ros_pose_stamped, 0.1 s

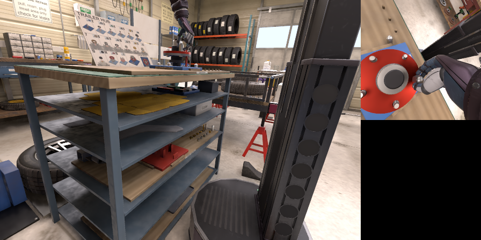R 401 -123 978, 37 6 -93, -92 -14 -37, 20, tips 13 23 104, 20 55 105, 5 56 105, -8 34 56, -18 33 50. Base. Camera 131 707 891, 28 -91 -30, -95 -31 5
pose: {position: {x: 0.4009, y: -0.1235, z: 0.9784}, orientation: {x: -0.744, y: 0.640, z: -0.123, w: 0.145}}
gripper: {position: 0.0197}
thumb: {thumb_x: 0.0130, thumb_y: 0.0232, thumb_z: 0.1041}
index: {index_x: 0.0198, index_y: 0.0554, index_z: 0.1052}
middle: {middle_x: 0.0051, middle_y: 0.0556, middle_z: 0.1050}
ring: {ring_x: -0.0079, ring_y: 0.0336, ring_z: 0.0556}
little: {little_x: -0.0182, little_y: 0.0329, little_z: 0.0497}
base: {forward: 0.0000, left: 0.0000, turn_left: 0.000}

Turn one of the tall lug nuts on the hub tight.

pose: {position: {x: 0.4011, y: -0.1234, z: 0.9789}, orientation: {x: -0.609, y: 0.770, z: -0.152, w: 0.117}}
gripper: {position: 0.0029}
thumb: {thumb_x: 0.0139, thumb_y: 0.0345, thumb_z: 0.1014}
index: {index_x: 0.0188, index_y: 0.0494, index_z: 0.1041}
middle: {middle_x: 0.0051, middle_y: 0.0510, middle_z: 0.1033}
ring: {ring_x: -0.0079, ring_y: 0.0336, ring_z: 0.0528}
little: {little_x: -0.0172, little_y: 0.0329, little_z: 0.0477}
base: {forward: 0.0000, left: 0.0001, turn_left: 0.000}
